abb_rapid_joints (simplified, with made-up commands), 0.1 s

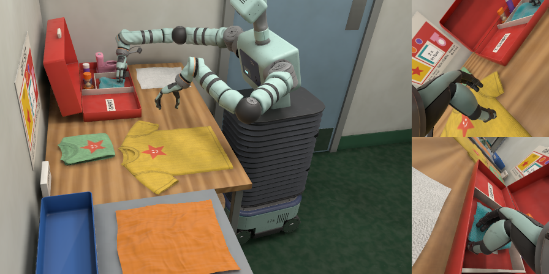R joints 74 65 -47 55 135 -84 -38, 661 -365 799, 0 0 -100, 50 87 0, 35, tips 12 15 105, 18 63 105, 4 63 105. L joints 85 60 -51 116 89 -98 87, 568 119 892, 0 0 -100, -96 26 0, 54, tips 12 -6 104, 18 -73 106, 3 -73 105. Torso joints 120. Base. Camera 985 1469 1671, -34 -77 -55, -93 36 7
T_ROB_R: MoveAbsJ [74.4,64.8,-47.4,54.7,135.2,-83.6,-37.7], v10, fine, tool0;
T_ROB_R: g_MoveTo 34.9;
T_ROB_R: Set_thumb [12.5,15.3,104.6];
T_ROB_R: Set_index [17.8,63.1,105.2];
T_ROB_R: Set_middle [3.6,62.6,104.8];
T_ROB_L: MoveAbsJ [85.5,60.3,-51.4,115.6,89.4,-97.7,86.6], v10, fine, tool0;
T_ROB_L: g_MoveTo 54.0;
T_ROB_L: Set_thumb [12.4,-6.1,104.4];
T_ROB_L: Set_index [17.8,-72.5,105.5];
T_ROB_L: Set_middle [3.5,-72.7,105.5];
Set_torso [120.3];
Set_base [0.0,0.0,0.0];

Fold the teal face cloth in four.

T_ROB_R: MoveAbsJ [74.4,64.6,-47.5,54.4,135.0,-83.7,-37.8], v20, fine, tool0;
T_ROB_R: g_MoveTo 29.7;
T_ROB_R: Set_thumb [12.5,20.3,103.6];
T_ROB_R: Set_index [17.8,61.1,105.3];
T_ROB_R: Set_middle [3.6,61.7,104.9];
T_ROB_L: MoveAbsJ [85.6,60.2,-51.4,115.5,89.4,-97.8,86.6], v10, fine, tool0;
T_ROB_L: g_MoveTo 54.4;
T_ROB_L: Set_thumb [12.5,-6.3,104.4];
T_ROB_L: Set_index [17.7,-72.8,105.5];
T_ROB_L: Set_middle [3.5,-72.9,105.5];
Set_base [0.0,-0.1,0.0];
